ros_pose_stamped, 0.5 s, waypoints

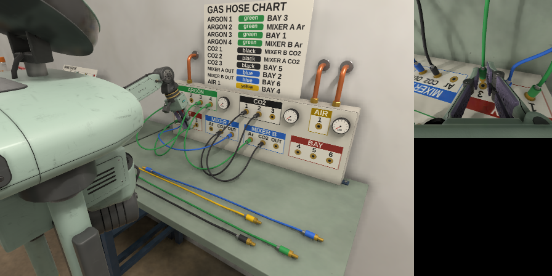R 801 262 101, 29 -25 -92, 0 97 -26, 14. Base. Camera -8 -458 519, 73 55 -41, 60 -80 -1
pose: {position: {x: 0.8009, y: 0.2617, z: 0.1009}, orientation: {x: -0.020, y: 0.980, z: -0.129, w: 0.147}}
gripper: {position: 0.0145}
base: {forward: 0.0000, left: 0.0000, turn_left: 0.000}

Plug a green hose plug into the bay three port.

pose: {position: {x: 0.8016, y: 0.2602, z: 0.1002}, orientation: {x: -0.020, y: 0.980, z: -0.129, w: 0.147}}
gripper: {position: 0.0000}
